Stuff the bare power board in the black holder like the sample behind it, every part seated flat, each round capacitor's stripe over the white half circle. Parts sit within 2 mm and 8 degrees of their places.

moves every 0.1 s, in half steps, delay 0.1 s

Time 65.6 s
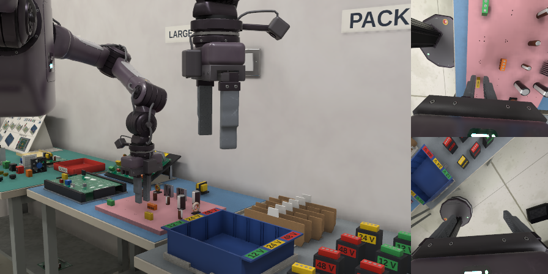C509 R507523403500600500525500403110e440433374 L460590541499600500567501574018e429493601

L509514489
hold
hold
hold
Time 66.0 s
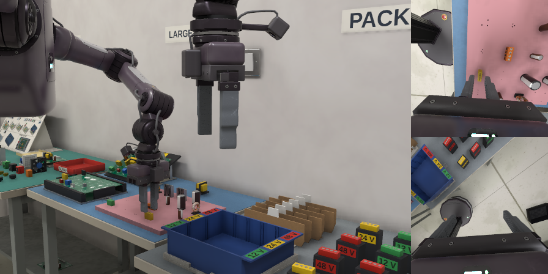C509 R507523403500600500525500403110e439433374 L463594537500600500568500574024e433495598

hold
hold
hold
hold
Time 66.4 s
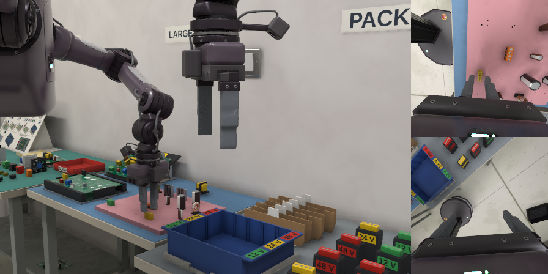C509 R507523403500600500525500403110e440433374 L463594537500600500568500574024e433495598

L497498505
hold
L497500503
hold
hold
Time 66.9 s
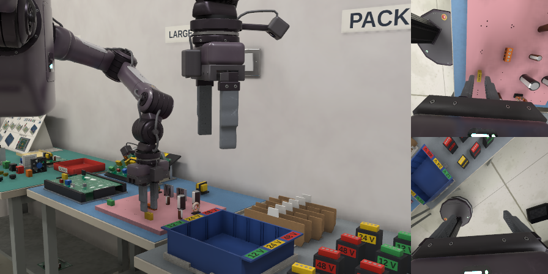C509 R507523403500600500525500403110e440433374 L463594538500600500568500574024e432495598

L498514501
L496528501
L496526501
L498516501500500500483
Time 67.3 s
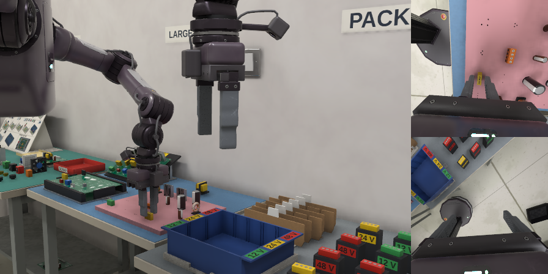C509 R507523403500600500525500403110e440433374 L463597538500600500568500574024e432497597

L498506501
hold
hold
L498500501
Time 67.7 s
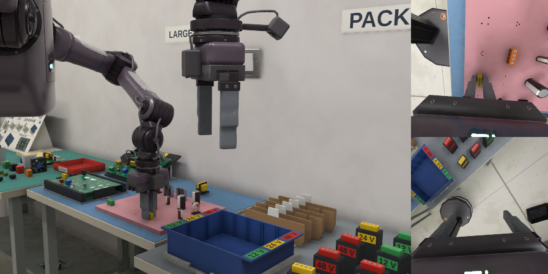C509 R507523403500600500525500403110e440433374 L463599538500600500568500574010e432498597

hold
L498496501
L499482502500500500497
L495466506500498500497
L484450515499492498497
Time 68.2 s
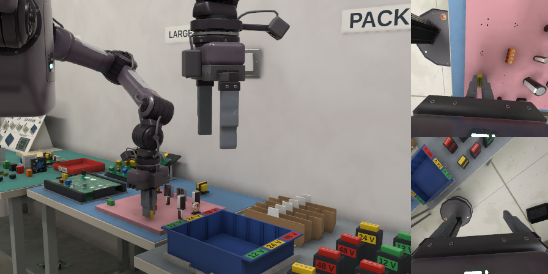C509 R507523403500600500525500403110e440433374 L463597538500600500567500574009e432497597

L470442532500484500497
L449460554500472500497e440470545
L434484573500462500500e413474552
L423498585500456500500
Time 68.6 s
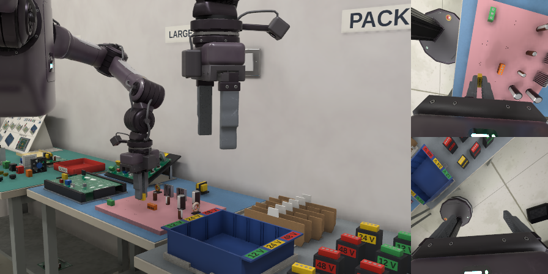C509 R507523403500600500525500403110e439433374 L455587546500600500554500584009e424491605

L420500590500454500500
L417500593500452500500
L417500593500452500500
L418500591501452502500
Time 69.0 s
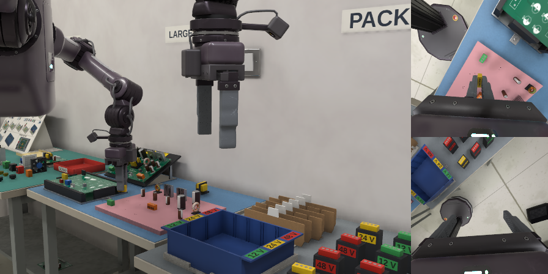C509 R506523403500600500525500403110e440433374 L437587566500600500521500598009e395486614

L418500591501452502500
L418500591500454500500
L419500592500454500500e386460465
L417500593500452500500
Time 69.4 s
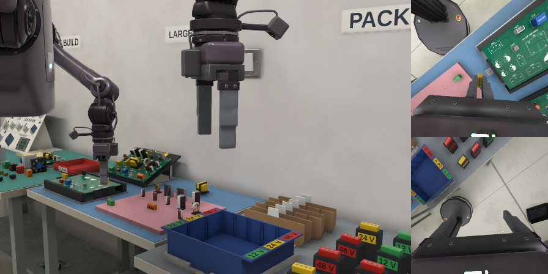C509 R506523403500600500525500403110e440433374 L419587586500600500485500599009e366477612

L418500591502452499500
L418500591502452499500
L420498590500452500500e445480462
L423498585500456500500e457490467
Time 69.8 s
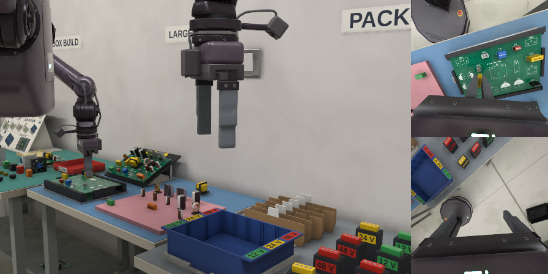C509 R506523403500600500525500403110e440433375 L401587606500600500450500587009e347469602

L431500576500460500500e470496475
L446510557500468500500e486498489
L463518538500480500500
L481522520502490501500
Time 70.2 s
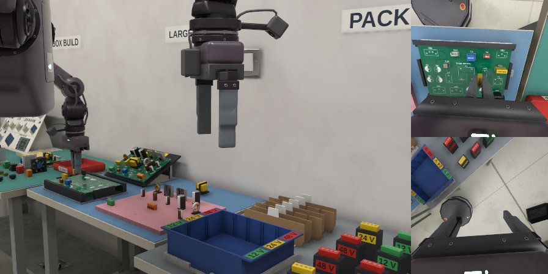C509 R506523403500600500525500403110e440433375 L387589621500600500428500570009e340467597

L493520506
L498512501500500500500
hold
hold
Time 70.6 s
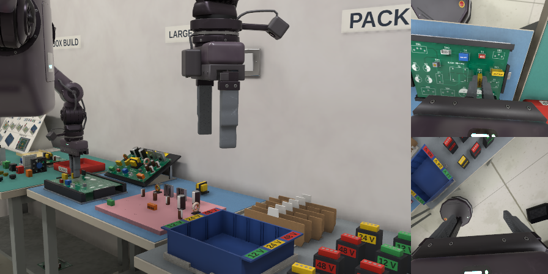C509 R507523403500600500525500403110e440433375 L386592623500600500426500568009e342468598

hold
hold
L499498496
L500498494
hold
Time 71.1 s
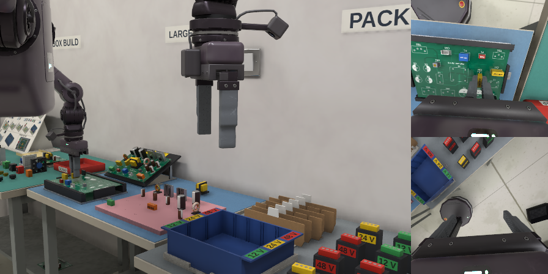C509 R506523403500600500525500403110e440433375 L386592623500600500427500568009e342468598

hold
hold
L498504501
L498508501
L498504499
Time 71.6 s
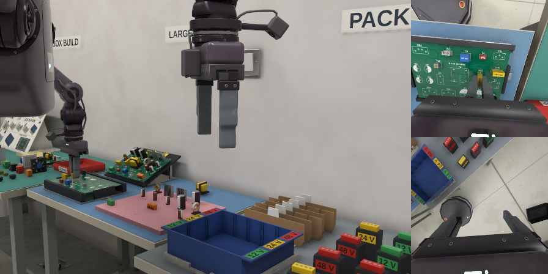C509 R506523403500600500525500403110e440433375 L386593623500600500427500568009e342468598

L494500495
L497502497
L498506499
L498506499
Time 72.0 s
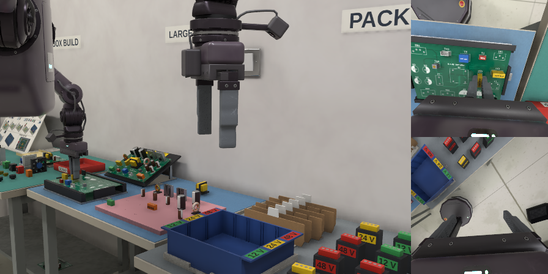C509 R506523403500600500525500403110e440433375 L386593623500600500427500568009e342468599

hold
hold
L498502499500500500508
hold
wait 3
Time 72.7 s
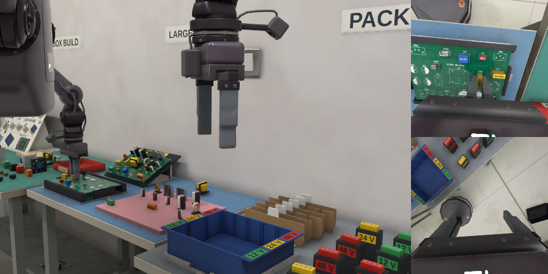C509 R506523403500600500525500403110e440433375 L386594623500600500427500568009e343469599

hold
L499488498
L501472498
L505460490500506500500
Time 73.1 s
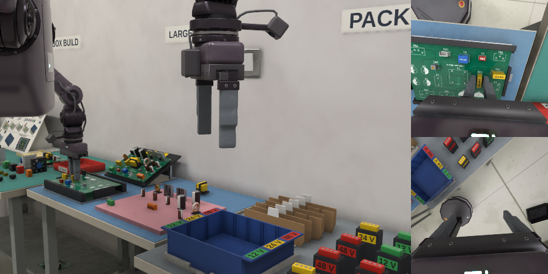C509 R506523403500600500525500403110e440433375 L386594622500600500427500568017e342468599

L516452475500518500500
L533460455500536500509e491492492
L551482433500554500500e509502508
L566496418500566500500
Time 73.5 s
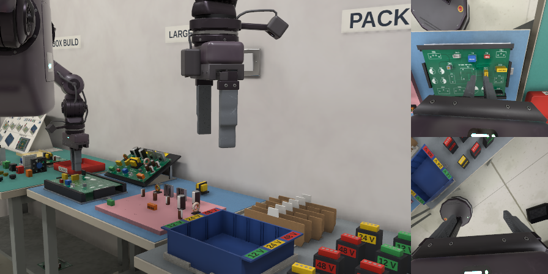C509 R506523403500600500525500403110e440432375 L390585617500600500437500578017e339465596

L569500409500574500500
L573498406500576500500
L572498404500576500500
L574500403499578498500
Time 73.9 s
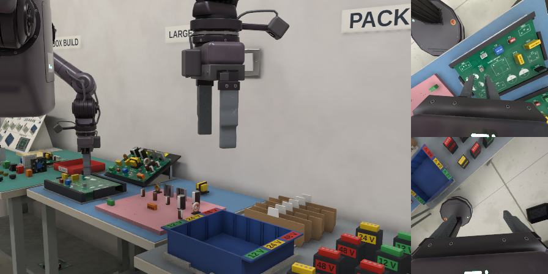C509 R507523403500600500525500403110e440433375 L403584601500600500480500598026e348468603

L572504404500578500500
L567518410500572500500
L562538419500564500500
L547544438500550500500
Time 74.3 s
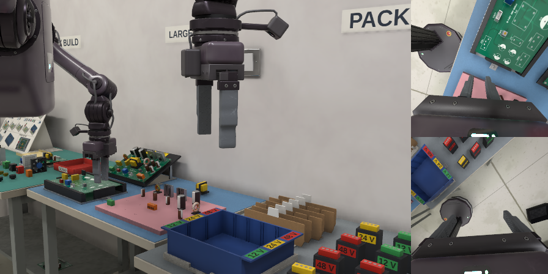C509 R506523403500600500525500403110e440433375 L422586578500600500544500590026e369478613

L528536459498532501500e574532503
L512524478498518499500
L504510493499506498500
hold
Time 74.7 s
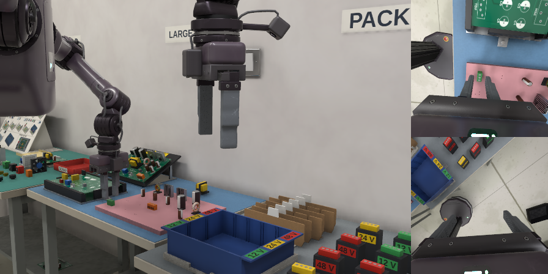C509 R507523403500600500525500403110e440432374 L430594568499600500567501575026e386486614

L500498500
hold
L501504502
L499516502
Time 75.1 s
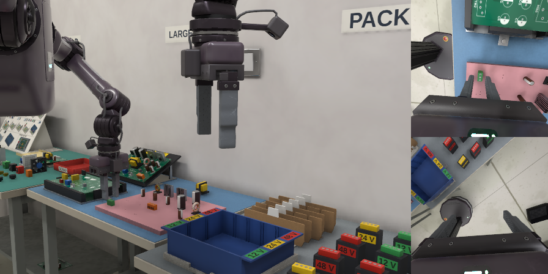C509 R506523403500600500525500403110e440432374 L430595567500600500567500574026e386486614

L497520503
L498516501
L498510501500500500482
hold
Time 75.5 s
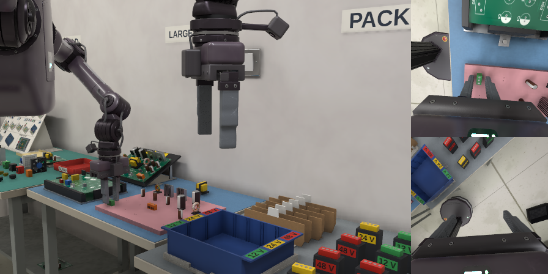C509 R507523403500600500525500403110e440432374 L430598568500600500567500574026e388487614

hold
hold
hold
hold
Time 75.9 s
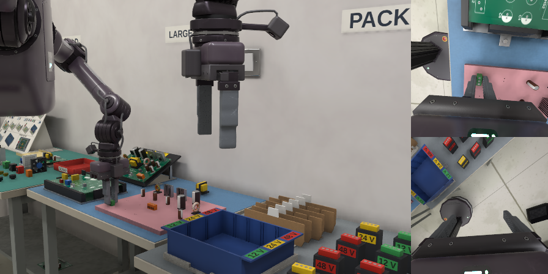C509 R507523403500600500525500403110e440432374 L430599568500600500567500574012e388487614

L498490501
L498474501502500499495
L495456504501508498500
L486442510500520500500
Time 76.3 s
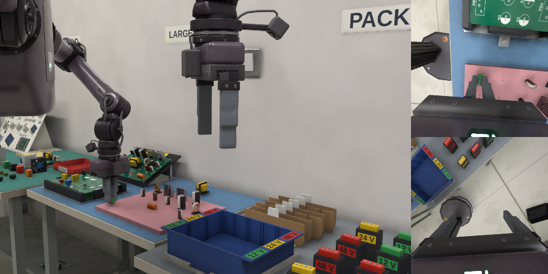C509 R507523403500600500525500403110e440432374 L430596568500600500567500574011e387487614

L473450520500536500500
L463474532500552500500
L452492537500566500500
L448500542500574500500
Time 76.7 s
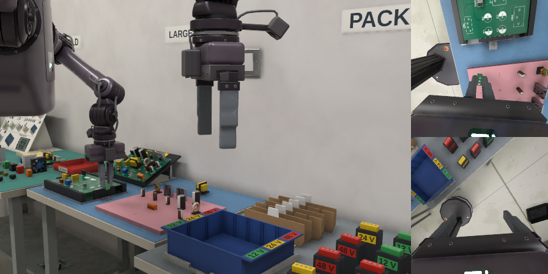C509 R506523403500600500525500403110e440432374 L425587572500600500584500554011e375480614

L446500545500578500500e427470480
L446500545500578500500e433472476
L448500542502578499500e443470475
L446500543502578499500e448468473
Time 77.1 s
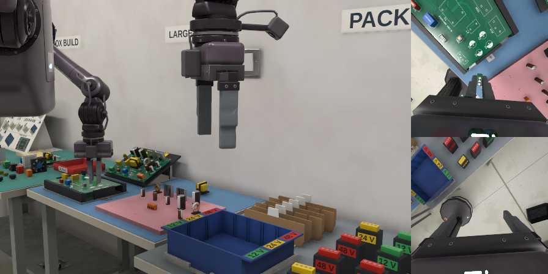C509 R506523403500600500525500403110e440433374 L414587582500600500600500499011e359473609

L448500544500578500500e452468472
L448500544500578500500
L448498544500580500500
L446498545500580500500
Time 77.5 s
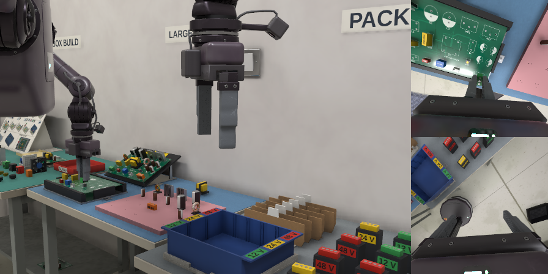C509 R506523403500600500525500403110e440433375 L402587591500600500582500443011e349466603

L446500543500578500500e477470478
L448500542501578498500e481472478
L448500542501578498500e489472482
L446500545500580500500e497474488
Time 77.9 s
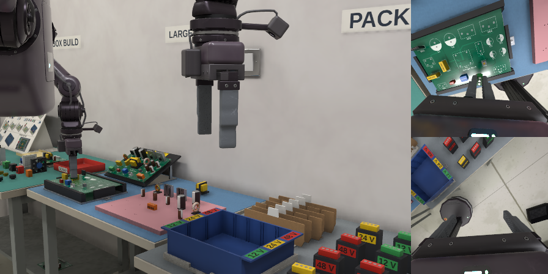C509 R506523403500600500525500403110e440432375 L391587601500600500536500407011e344458598

L446498545500580500500e502476491
L446498545500578500500e507476494
L448500542502576499500e510480497
L451500539502572499500e508484500
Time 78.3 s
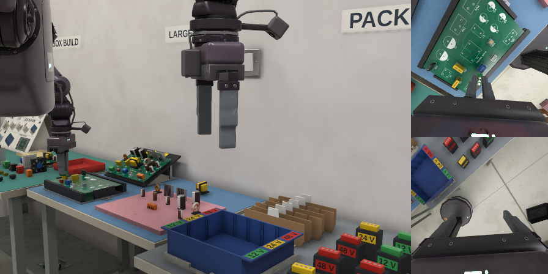C509 R506523403500600500525500403110e440433375 L379587611500600499477500403011e344453595

L459504531500560500500e510492505
L471514521500544500500e514502511
L482520511500526500500e512512513
L491522505501512502500
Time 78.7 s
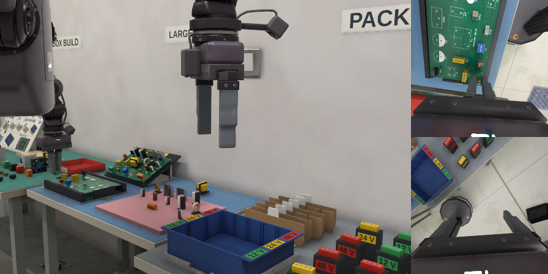C509 R506523403500600500525500403110e440433375 L370588618500600500436500423011e346451596

L499516502
L498508499
hold
hold
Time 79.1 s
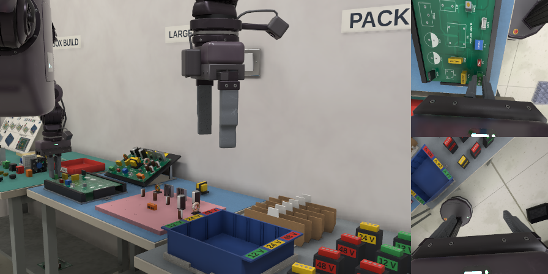C509 R507523403500600500525500403110e440432375 L369592619499600500432499426011e348453599

hold
L501502498
L501506498
L496504501
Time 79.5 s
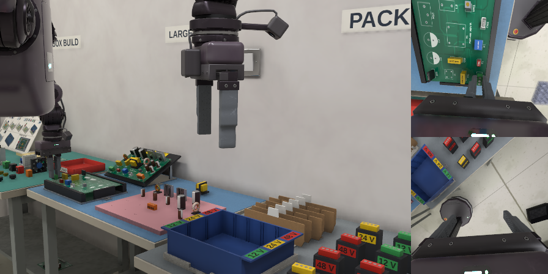C509 R506523403500600500525500403110e440432375 L369592619499600500432500426011e348453599

L495502504
L496506501
L498510501
hold
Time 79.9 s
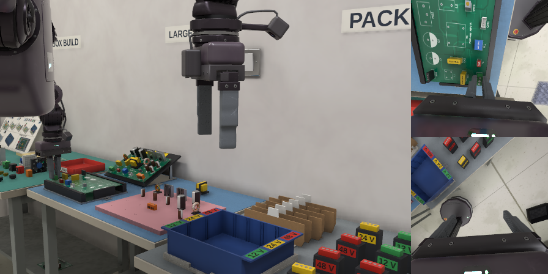C509 R507523403500600500525500403110e440432375 L369592619499600500432500426011e348454599

hold
hold
L498504499
L499500498
L498500501
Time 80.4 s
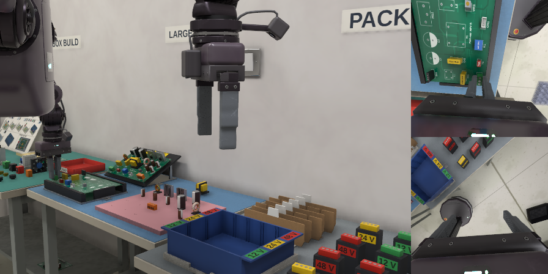C509 R507523403500600500525500403110e440433375 L369592619500600500432500426011e348454599

L499500502
L499500502
hold
L498504501
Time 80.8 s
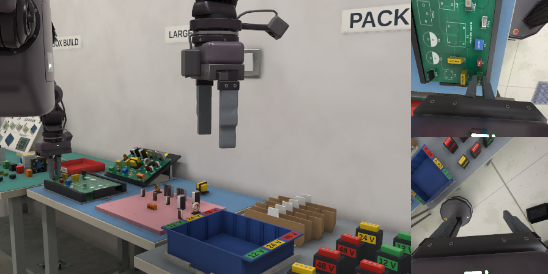C509 R506523403500600500525500403110e440433375 L369593619499600500432499426011e348454599

L499508498
hold
hold
hold
L498500499499500498510
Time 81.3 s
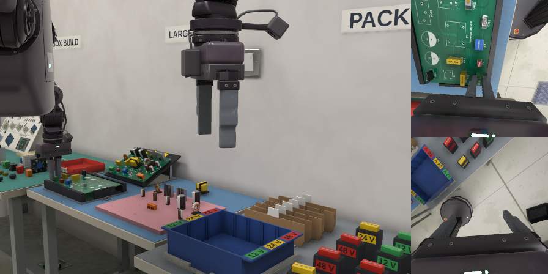C509 R506523403500600500525500403110e440432375 L369594619499600500432500426011e349454600

L498500499499500498508
hold
hold
hold
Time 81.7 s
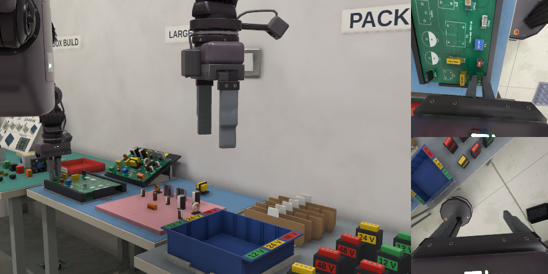C509 R506523403500600500525500403110e440432375 L369594619500600500432500426011e349454600

hold
L499490498
L499476498
L508468491
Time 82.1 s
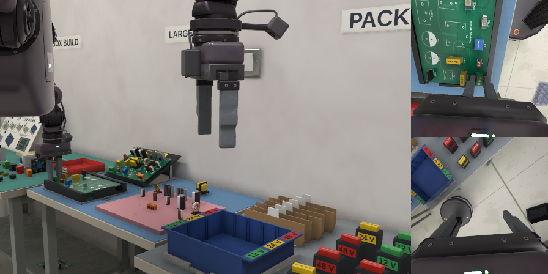C509 R506523403500600500525500403110e440432375 L369593619500600500432500426019e348454599

L524470483e487486485
L545480468
L570490453
L585498442
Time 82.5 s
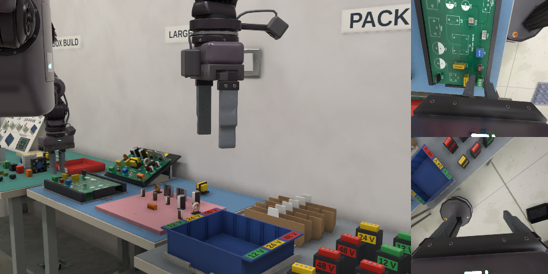C509 R506523403500600500525500403110e440433375 L375587616500600500432500426019e346451597

L596500435
L599500432e526546532
L599498432e535556536
L599498434e549560540
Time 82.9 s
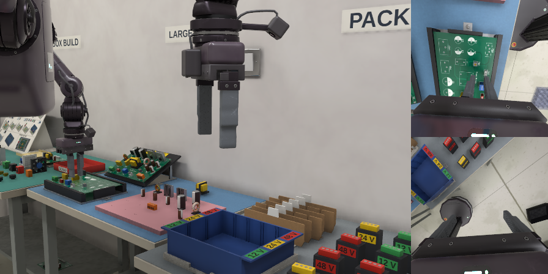C509 R507523403500600500525500403110e440432375 L396587602500600500432500426019e351457602

L599500432e562570540
L601500431
L599498434
L599498434
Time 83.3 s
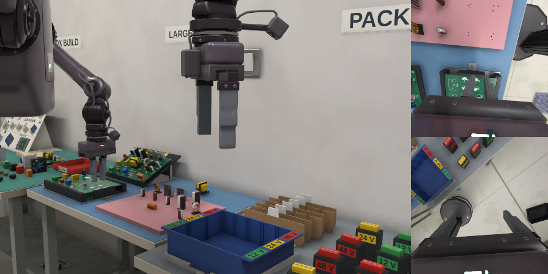C509 R506523403500600500525500403110e440433375 L418587587500600500432500426019e364472611

L599500432
L599500432
L599500432
L594508435500500500506
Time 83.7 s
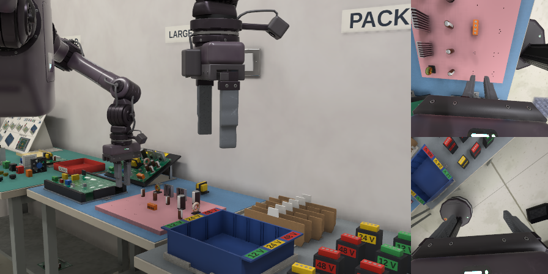C509 R507523403500600500525500403110e440433375 L441587573500600500432500426019e387488614

L583524442
L564532456e581536470
L540530472
L519518486
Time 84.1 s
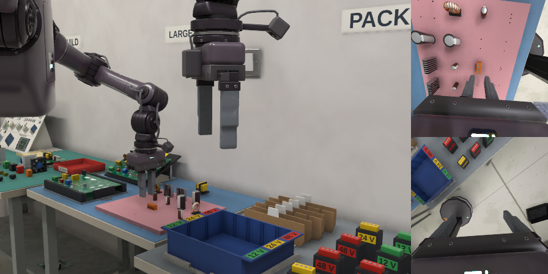C509 R507523403500600500525500403110e440433374 L458591562500600500433500426022e409500608

L503508495
hold
L498500501
hold
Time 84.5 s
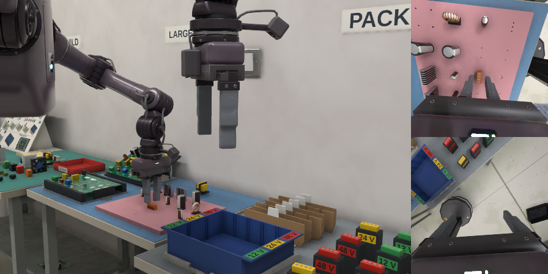C509 R506523403500600500525500403110e439433374 L463594559500600500432500426025e412501607

hold
hold
hold
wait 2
L497498503
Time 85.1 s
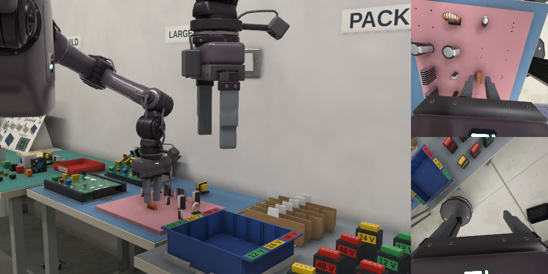C509 R507523403500600500525500403110e439433374 L463595559500600500432500426025e412501607

hold
hold
L498500501
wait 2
L498510501
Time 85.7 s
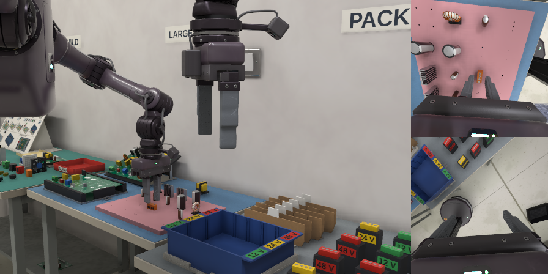C509 R507523403500600500525500403110e439433374 L463595559500600500432500426025e412501607

L498522501
L498520501
L498512501500500500482
L498506501
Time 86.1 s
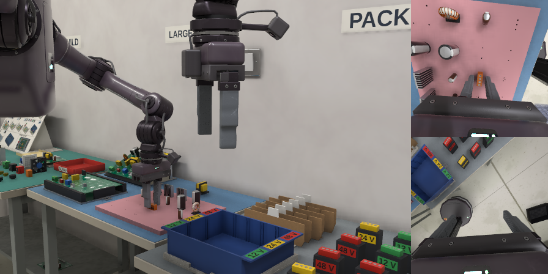C509 R507523403500600500525500403110e439433374 L463598559500600500432500426025e412503606

hold
hold
hold
hold
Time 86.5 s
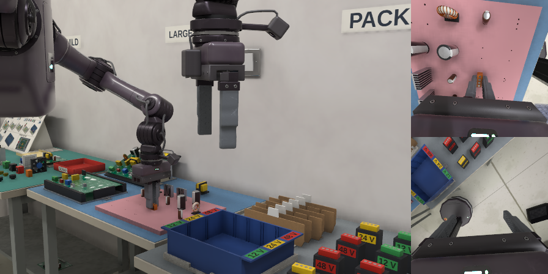C509 R507523403500600500525500403110e439433374 L463599559500600500432500426012e412503606

L498496501
L498482501500498500495
L494466502
L478454511
L461452522
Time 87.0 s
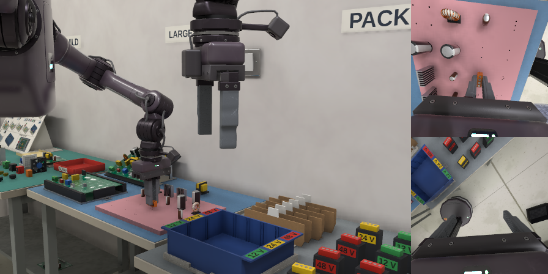C509 R507523403500600500525500403110e439433374 L462595559500600500433500426011e412501607

L435470534
L413490544500502500500
L399500552
L391500555
